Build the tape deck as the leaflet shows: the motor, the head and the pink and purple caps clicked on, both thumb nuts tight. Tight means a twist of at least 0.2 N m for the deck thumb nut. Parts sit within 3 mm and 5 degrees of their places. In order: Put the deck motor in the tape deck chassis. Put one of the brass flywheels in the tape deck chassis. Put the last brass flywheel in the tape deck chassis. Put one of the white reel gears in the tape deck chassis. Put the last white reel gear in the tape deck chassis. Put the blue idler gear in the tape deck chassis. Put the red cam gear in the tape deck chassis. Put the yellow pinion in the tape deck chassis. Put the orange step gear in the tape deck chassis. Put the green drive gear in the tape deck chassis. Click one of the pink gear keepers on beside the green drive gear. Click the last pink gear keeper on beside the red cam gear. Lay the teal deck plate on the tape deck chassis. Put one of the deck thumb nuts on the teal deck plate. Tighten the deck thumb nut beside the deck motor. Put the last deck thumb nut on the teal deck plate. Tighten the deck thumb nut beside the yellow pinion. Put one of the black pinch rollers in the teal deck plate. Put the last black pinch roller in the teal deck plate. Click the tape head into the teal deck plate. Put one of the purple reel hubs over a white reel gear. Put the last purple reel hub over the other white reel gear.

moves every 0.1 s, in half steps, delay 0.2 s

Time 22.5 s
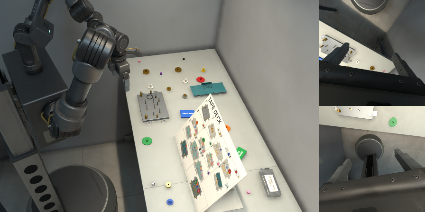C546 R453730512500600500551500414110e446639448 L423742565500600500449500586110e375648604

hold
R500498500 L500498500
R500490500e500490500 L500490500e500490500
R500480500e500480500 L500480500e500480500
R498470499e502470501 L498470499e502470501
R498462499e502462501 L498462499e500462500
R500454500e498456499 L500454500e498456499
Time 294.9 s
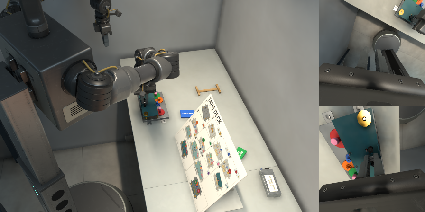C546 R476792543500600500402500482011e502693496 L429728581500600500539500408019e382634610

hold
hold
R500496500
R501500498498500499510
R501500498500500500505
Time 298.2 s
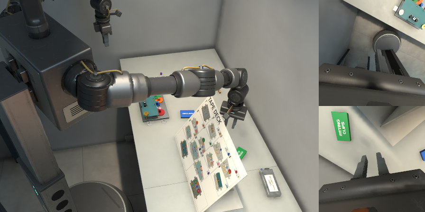C546 R579782487500600500407500538024e533683456 L429728580500600500539500408019e382634610

R514526374498492499500
R508528373500488500500
R505528374500488500500
R503526384500488500500
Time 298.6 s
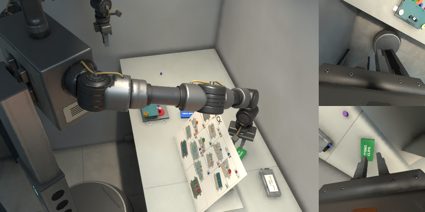C546 R583786464500600500406500534024e536683440 L429728580500600500539500408019e382634610

R502522403500490500500
R502516428500492500500
R501510461
R500504482
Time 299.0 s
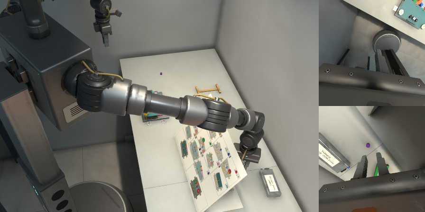C546 R584791441500600500404500527024e537684422 L429728580500600500539500408019e382634610

hold
hold
R499500502
hold
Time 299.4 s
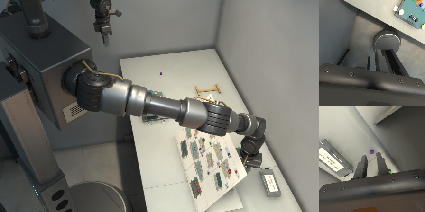C546 R584792437500600500403500525024e537684419 L429728580500600500539500408019e382634610

hold
R500518500
R501536503
R501544503
R503542504
